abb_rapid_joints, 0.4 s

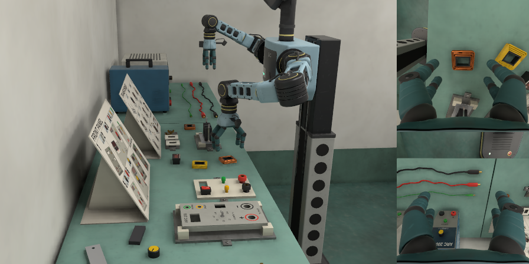R joints -64 78 90 118 98 -115 -73, 313 -455 267, 0 0 -100, 0 100 0, 112, tips 19 -66 131, 19 66 131, -19 66 131, -19 -66 131. L joints 78 73 -96 137 -105 81 80, 324 228 68, 0 0 -100, 97 26 0, 84, tips 19 50 131, 19 -50 131, -19 -50 131, -19 50 131. Torso joints 729. Base. Camera 608 1778 635, -10 -94 -31, -99 11 1
T_ROB_R: MoveAbsJ [-63.9,77.7,90.4,118.0,97.9,-115.4,-72.5], vmax, fine, tool0;
T_ROB_R: g_MoveTo 111.7;
T_ROB_R: Set_thumb [18.6,-65.8,131.2];
T_ROB_R: Set_index [18.6,65.7,131.2];
T_ROB_R: Set_middle [-18.6,65.7,131.2];
T_ROB_R: Set_ring [-18.6,-65.7,131.2];
T_ROB_L: MoveAbsJ [78.2,73.0,-95.6,137.2,-104.7,81.2,80.4], vmax, fine, tool0;
T_ROB_L: g_MoveTo 83.5;
T_ROB_L: Set_thumb [18.6,49.9,130.8];
T_ROB_L: Set_index [18.6,-49.8,130.9];
T_ROB_L: Set_middle [-18.6,-49.7,130.9];
T_ROB_L: Set_ring [-18.6,49.8,130.9];
Set_torso [729.2];
Set_base [0.0,0.0,0.0];

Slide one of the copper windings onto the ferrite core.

T_ROB_L: MoveAbsJ [77.3,73.3,-96.2,137.2,-106.1,80.4,80.5], vmax, fine, tool0;
T_ROB_L: g_MoveTo 83.4;
T_ROB_L: Set_thumb [18.6,50.1,130.8];
T_ROB_L: Set_index [18.6,-50.1,130.8];
T_ROB_L: Set_middle [-18.6,-50.0,130.8];
T_ROB_L: Set_ring [-18.6,50.2,130.9];
